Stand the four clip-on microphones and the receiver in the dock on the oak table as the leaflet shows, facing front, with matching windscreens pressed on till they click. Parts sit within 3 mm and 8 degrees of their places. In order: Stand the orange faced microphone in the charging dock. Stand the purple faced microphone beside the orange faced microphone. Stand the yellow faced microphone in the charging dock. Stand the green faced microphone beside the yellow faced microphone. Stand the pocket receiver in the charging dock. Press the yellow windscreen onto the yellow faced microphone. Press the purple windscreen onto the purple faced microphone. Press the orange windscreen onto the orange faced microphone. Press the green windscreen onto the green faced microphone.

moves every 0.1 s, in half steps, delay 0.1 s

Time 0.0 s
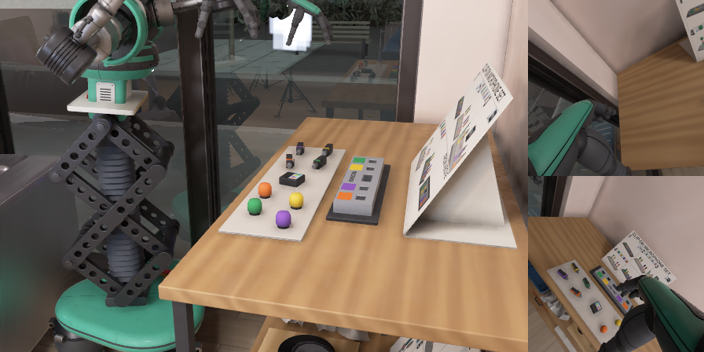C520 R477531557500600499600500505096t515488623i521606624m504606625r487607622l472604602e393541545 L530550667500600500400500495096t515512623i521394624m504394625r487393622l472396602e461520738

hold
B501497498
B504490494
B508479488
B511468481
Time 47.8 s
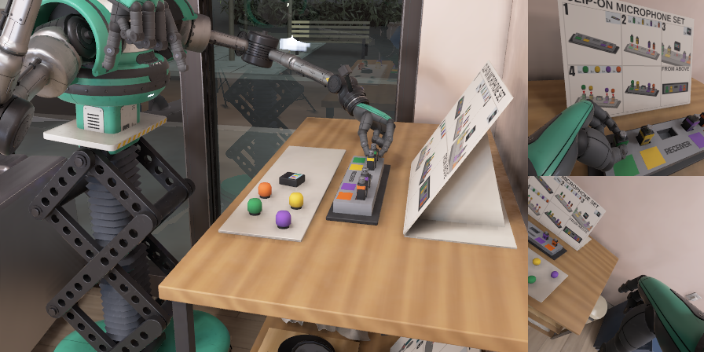C520 R454531450499600499596500471072t515488623i515605624m506544574r490540566l478539560e389555465 L562603565481572433404501528008t516469624i516439625m507455562r490458556l478458551e493555667

R541522559505490503500t500511501i500485501 L500496500t500501500i500499500r500501500
R552528575507484502500t500511501i500495500 L500494500t500501500i500499500r500501500
R559532585511476503500t500509500i500497500 L500486500t500502500i500498500
R560534589516472504500t500508501i500490500m500500499r500500499l500500499 L501476502502500499500t500502500i500498500
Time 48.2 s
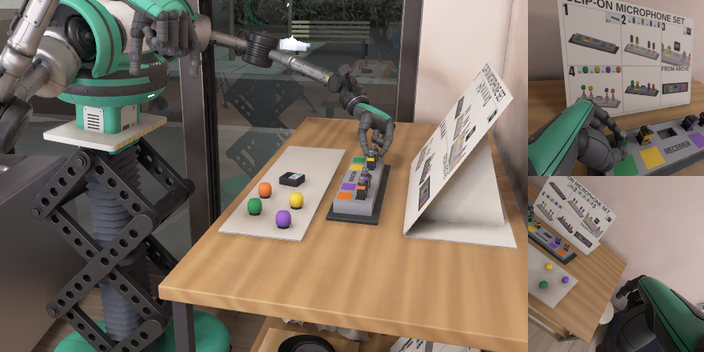C520 R463536463497600503598503480052t515500625i515591625m506544574r490540566l478539560e389554464 L562603565481572433404501528010t516471624i516437625m507455562r490458556l478458551e493554667

R562534589518468505500t500500499i500498500m500500501r500501500l501500500 L498456507506502498500t500506500i500494500m500500502r500500501l500501501
R562534589518464505500t500501500i500499500m500500501 L494440516511502495500t500511500i500489500m500501506r500502503
R562536589520462505500t500500499i500505500r500500501e527470493 L485428537518504491500i500489500r500501506l501502505
R561538587521464502500e551500498 L479426558528506488500m500500506l501501504
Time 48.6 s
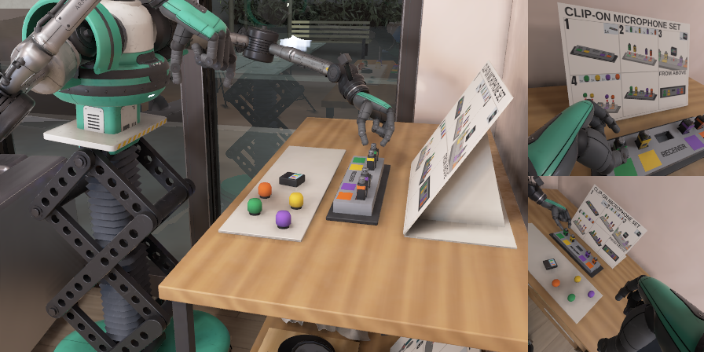C520 R475544481490599513599510504047t515503625i515587626m506544575r490541566l479539560e392547462 L561593567482576437404502529022t515479624i516429625m507456566r490460558l478459552e493548671

R563538586521464502500m500500499 L475434573534508489500m499500506r500500503l501502504
R562542589520462505500 L470446581538508487500i499498500r500500502l500501504
R561546587518462505500 L470456585537510486500m500501504r500500502
R561548585518464505500 L468462588539510485500r500500502
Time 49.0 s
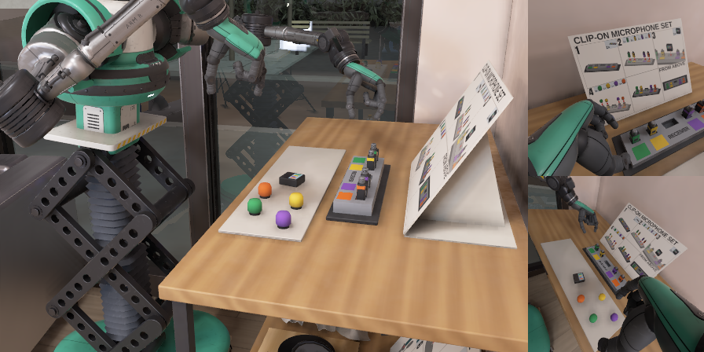C520 R487553499481596523594512531047t515505624i515589626m506544574r490540566l479539560e410555465 L556581583487590457406503534029t515483624i515423625m506456573r490460563l479461558e488539682

R558550584520464505500 L467470592540508487500r500500502e467466546
R556554582520464505500 L465474593540508487500r500500502e461470548
R555558578518466505500 L465482593538508487500l500500501
R554562576518466503500 L468488588534508489500
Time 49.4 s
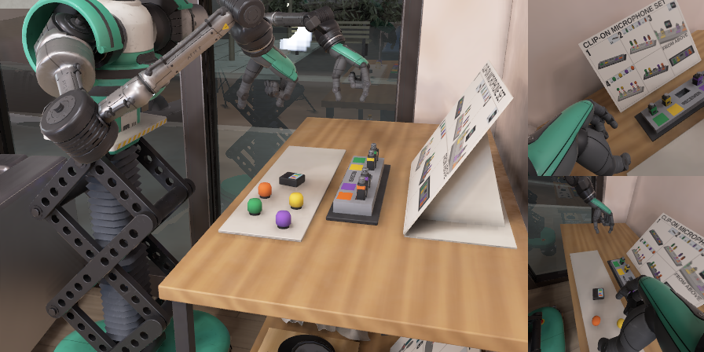C520 R498564516470591529583510555047t515505624i515589626m506544574r490540566l479539560e426563474 L550576602495598483408502540029t515483624i515423625m507457574r490460565l478461559e481533692

R552570575518464505500 L474498571526506491500
R549574574518464505500 L481504551517506495500
R548578568518468503500 L491504527
R544582563516472504500 L497502511
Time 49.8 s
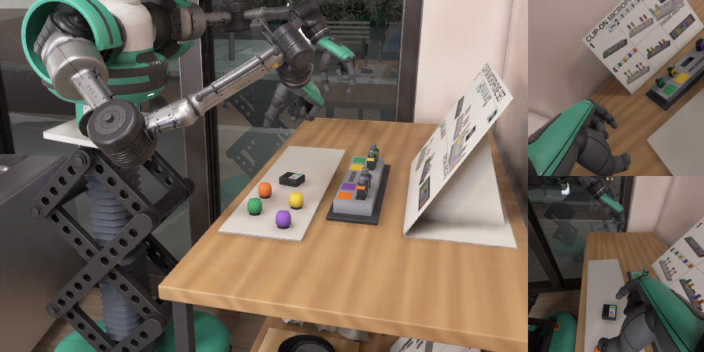C520 R508578531458585530566506575047t515505624i515589626m506544574r490540566l479539560e440569487 L545575616501600499410501544029t515483624i515423625m507457574r490460566l478461560e475533697

R538588556513476503500
R532586547511480501500
R522574535506488500500
R515554523504494501500
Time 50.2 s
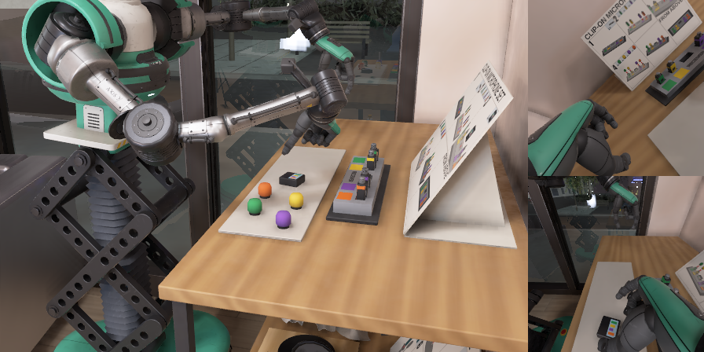C520 R515595541450581530552500585047t515505624i515589626m506544574r490540566l479539560e448572498 L545575616500600499410500544029t515483624i515423625m507457574r490460566l478461560e474533697

R507528511502498499500
R501510502
hold
hold
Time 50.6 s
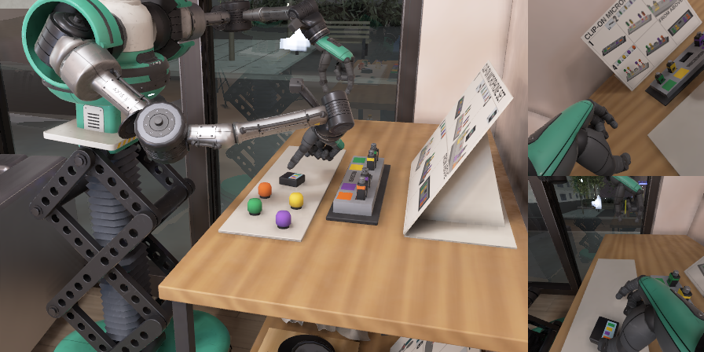C520 R517601544449581530550499586047t515505624i515589626m506544574r490540566l479539560e449572500 L545575616500600499410500544029t515483624i515423625m507457574r490460566l478461560e475533697

hold
hold
R498510494498500501500t500506500i500496500
R497522488494500502500
R497532488i500496500
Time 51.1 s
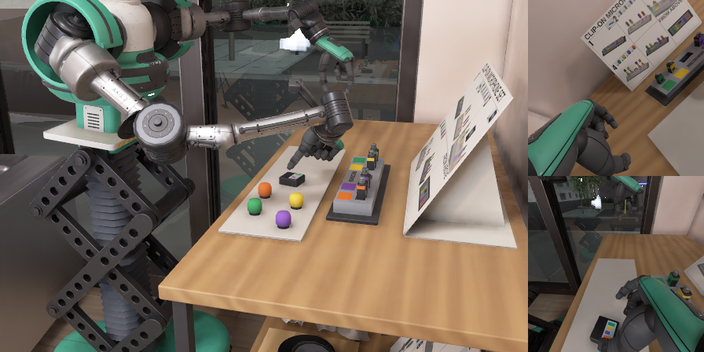C520 R516602543449581530550500586043t515507624i515587626m506544574r490540566l479539560e449572500 L545575616500600499410500544029t515483624i515423625m507457574r490460566l478461560e475533697

R497534490496500501500t500504500i500496500
R498532494496502501500t500504500i500496500
R499528496i500496500
R499520498t500503500i500496500
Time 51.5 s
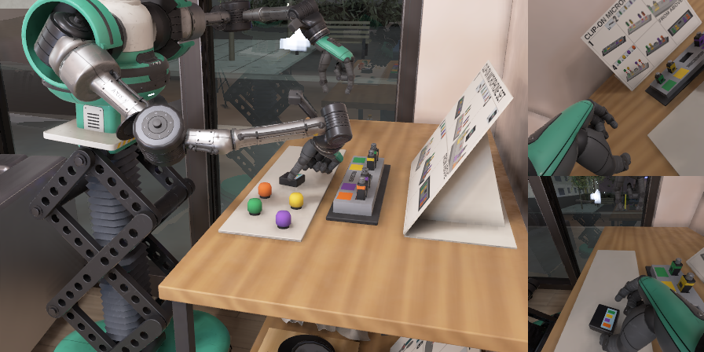C520 R516609541449581527551503586035t515513624i515582626m506544574r490540566l479539560e448574501 L545575616500600499410500544029t515483624i515423625m507457574r490460566l478461560e475533697

R500512500t500503500i500495500
Rt500503500i500495500
Rt500504500i500495500
Rt500504500i500494500
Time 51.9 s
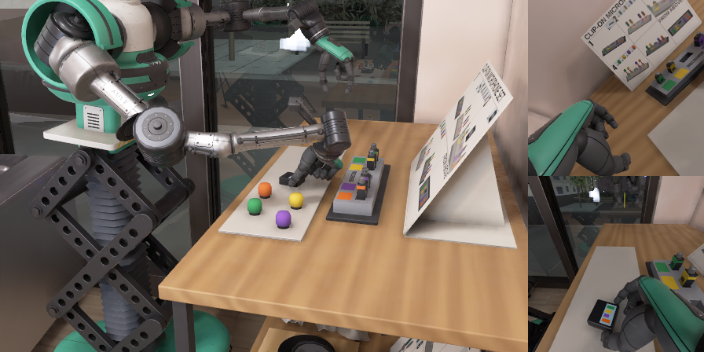C520 R516611541449581527551503586029t515516624i515577626m506544574r490540566l479539560e448574501 L545575616500600499410500544029t515483624i515423625m507457574r490460566l478461560e475533697

Rt500504500i500494500
Rt500499500i500498500
Rt500505499i500494498r500500499l500500499
R500498500t500511498i501489497m500500497r500500497l500500497
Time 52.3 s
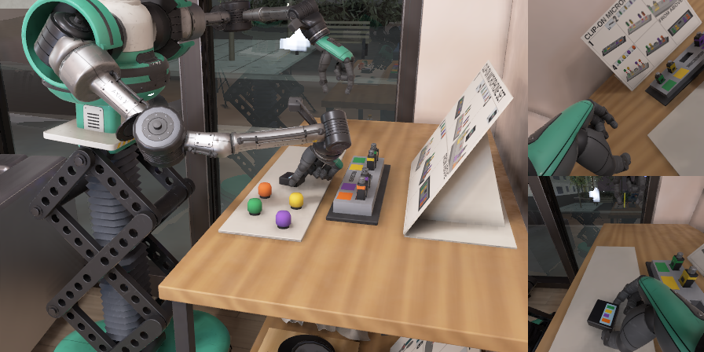C520 R516611541449581527551503586027t515517624i515573626m506543574r490540566l479539560e448574501 L545575616500600499410500544029t515483624i515423625m507457574r490460566l478461560e475533697

R500488500t501516498i502486497
R502474499499498498500m500500497r500500497l501500497
R508464498495496489500t501515498m500500497r500500497l501501497
R512462499491496482500i501486497m500500497r500500497
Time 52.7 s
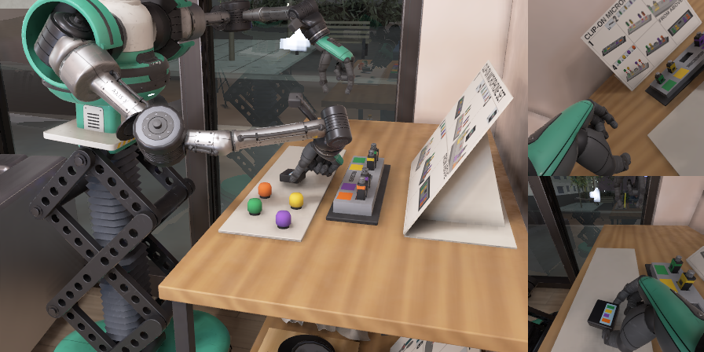C520 R517607541451583526550503587024t515519624i516573625m506544570r490540562l479539556e448573500 L545575616500600499410500544029t515483624i515423625m507457574r490460566l478461560e475533697

R516464498486494473500m500500497r500500497l500500498
R518466497485494467500m500500497r500500497l500500498
R522468496484492463500
R524470496484492463500m500500497r500501498l500501498
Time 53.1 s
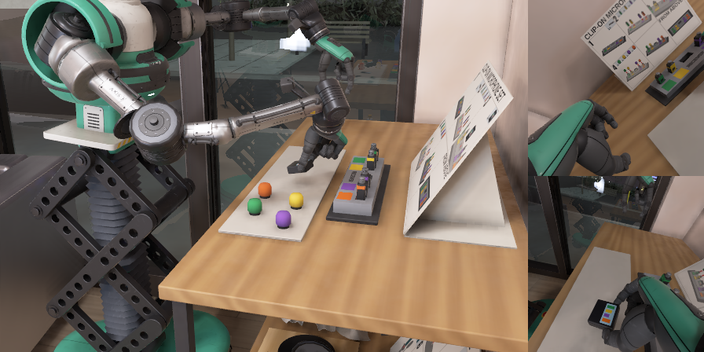C520 R521600540469594514546502589024t515519624i515573625m506544566r491540559l479540553e447571497 L545575616500600499410500544029t515483624i515423625m507457574r490460566l478461560e475533697

R526474497484492465500
R526478497484492465500
R528482494482492464500m500501498r499501499l500501499
R528484494482492464500e493492483
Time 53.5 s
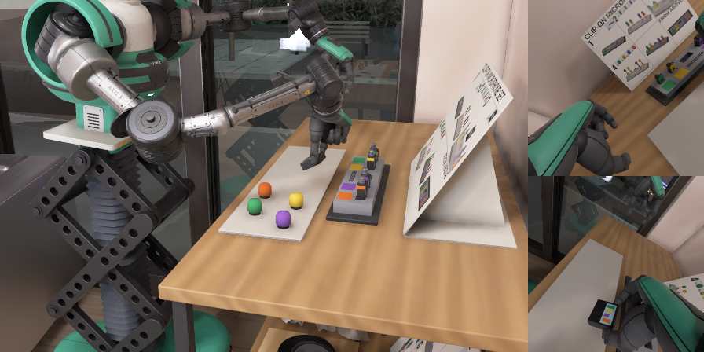C520 R528596538493600501541502591024t515519624i515573625m506544564r490541558l479541552e447570495 L545575616500600499410500544029t515483624i515423625m507457574r490460566l478461560e475533697

R530484496484492463500
R529486494484492463500r500501499l500501499
R531490493484492463500
R531494493484492463500
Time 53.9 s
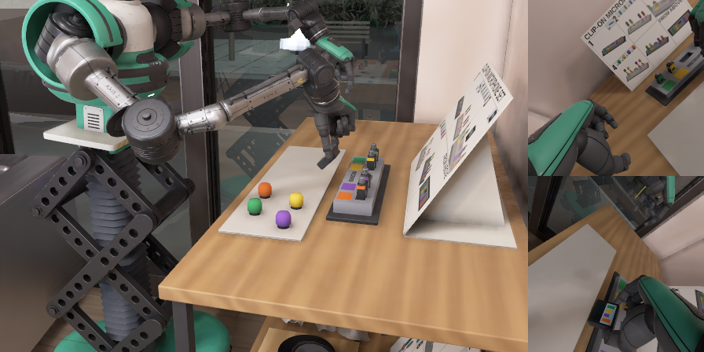C520 R535593537519598490536503593025t515519624i515573625m506545563r490542556l478542551e445569492 L545575616500600499410500544029t515483624i515423625m507457574r490460566l478461560e475533697

R532496495484492463500
R531496493484494463500
R531500493482494464500
R533502493482492464500
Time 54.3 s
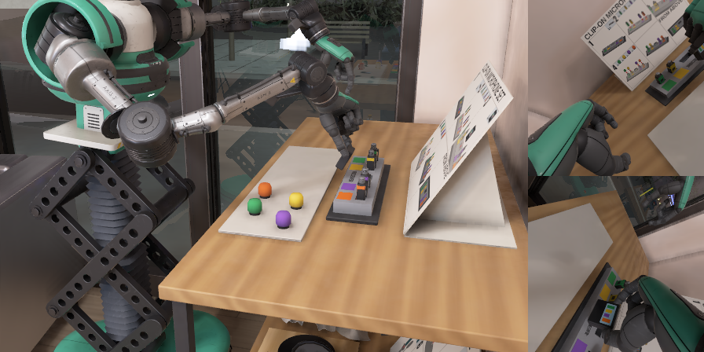C520 R543592535544588480531506595025t515519624i515573625m506545563r490542556l478542551e443571491 L545575616500600499410500544029t515483624i515423625m507457574r490460566l478461560e475533697

R533504493484492465500
R533508491485494467500
R531514493489494474500
R526514495493496483500
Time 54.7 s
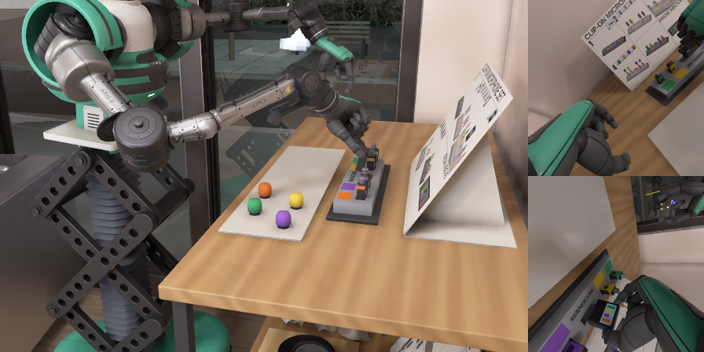C520 R550594533563573475528510596025t515519624i515573625m506545563r490542556l478542551e441573491 L545575616500600499410500544029t515483624i515423625m507457574r490460566l478461560e475533697

R516510498
R506504498499500496500
hold
hold
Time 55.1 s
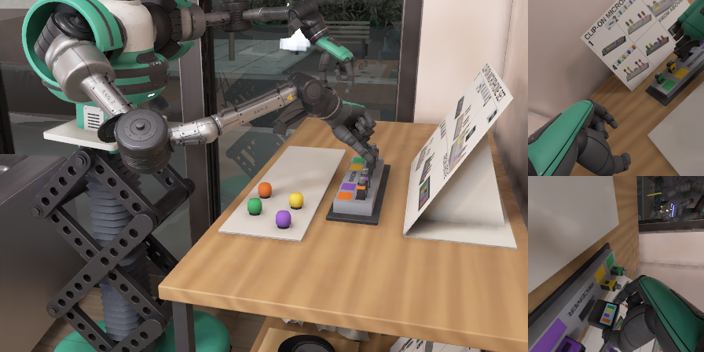C520 R553595533566571474527510596025t515519624i515573625m506545563r490542556l478542551e441573492 L545575616500600499410500544029t515483624i515423625m507457574r490460566l478461560e475533697

hold
hold
R499502502500502500500
R497504503500504500500
R495506504
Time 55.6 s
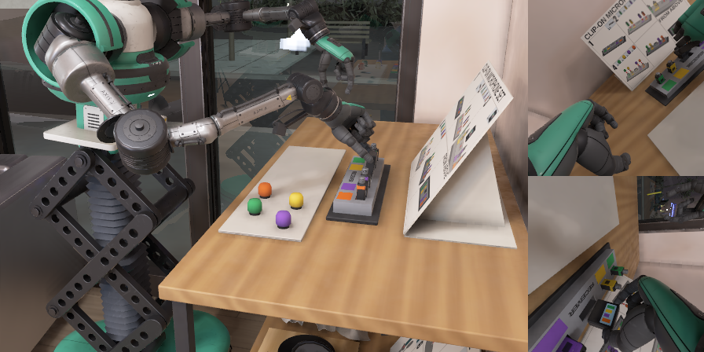C520 R552596533565571473528510595025t515519624i515573625m506545563r490542556l478542551e441574492 L545575616500600499410500544029t515483624i515423625m507457574r490460566l478461560e475533697

R496506501501502502500
R498508501
R500508500
R503506503
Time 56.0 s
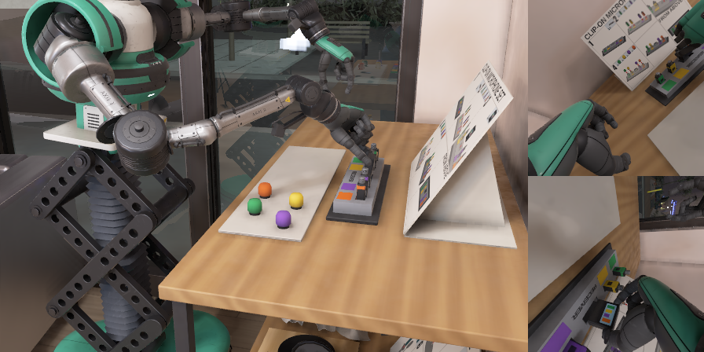C520 R552597533565571473529510595025t515519624i515573625m506545563r490542556l478542551e441574492 L545575616500600499410500544029t515483624i515423625m507457574r490460566l478461560e475533697

R505504505501500498500
R501502502500500494500
R496506499501502487500
R491508498502502483500
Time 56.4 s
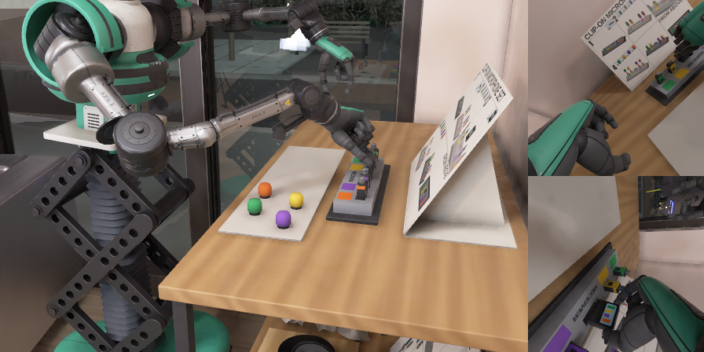C520 R552598534568569473530508595025t515519624i515573625m506545563r490542556l478542551e439576492 L545575616500600499410500544029t515483624i515423625m507457574r490460566l478461560e475533697

R489508497502502483500
R493506498501500487500
R498502499
hold
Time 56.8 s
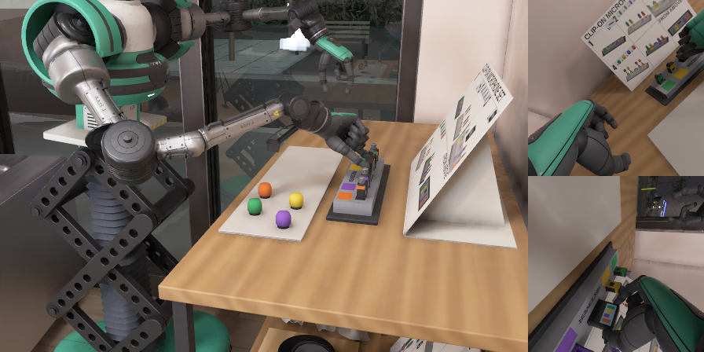C520 R551599534573563473531505595025t515519624i515573625m506545563r490542556l478542551e435578491 L545575616500600499410500544029t515483624i515423625m507457574r490460566l478461560e475533697

hold
R498510499501500496500
R496520499502500491500
R496522499500500492500
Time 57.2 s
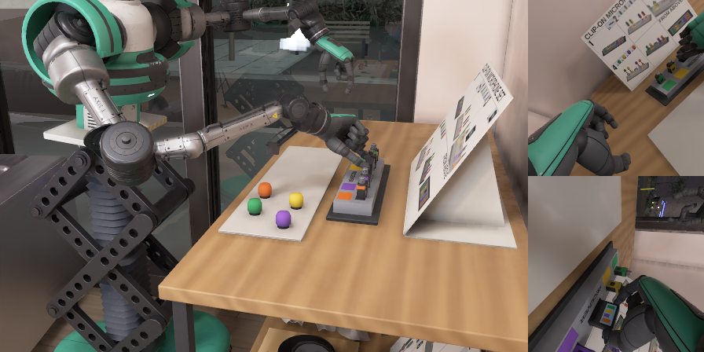C520 R551601534575561474530503595025t515519624i515573625m506545563r490542556l478542551e433580490 L545575616500600499410500544029t515483624i515423625m507457574r490460566l478461560e475533697

R498516499500500494500
R498510499
hold
hold
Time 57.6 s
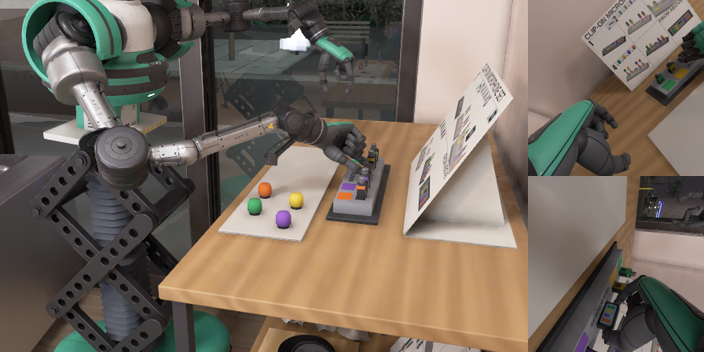C520 R550603534577559474530502595025t515519624i515573625m506545563r490542556l478542551e432581490 L545575616500600499410500544029t515483624i515423625m507457574r490460566l478461560e475533697

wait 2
R500498500t501511498i501490498r500501500
R500496500t500504500i500496500
R500494500t500499500i500501500r500499500
R500492500t500498500i500501500r500499500
R500486500t500498500i500501500
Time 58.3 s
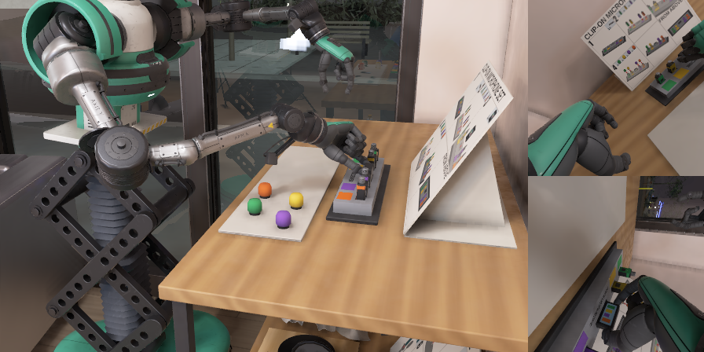C520 R550602533577559474530502595028t515517625i515575625m506545563r490542556l478542551e432581490 L545575616500600499410500544029t515483624i515423625m507457574r490460566l478461560e475533697

R498476499t500498500i500502500
R493462496504502505500t500495500i500505500m500500502r500500501l500499501
R487452491508506512500t500490500i500511500m500499506r500498503
R474450482512510522500i500510500r500499506l501498505
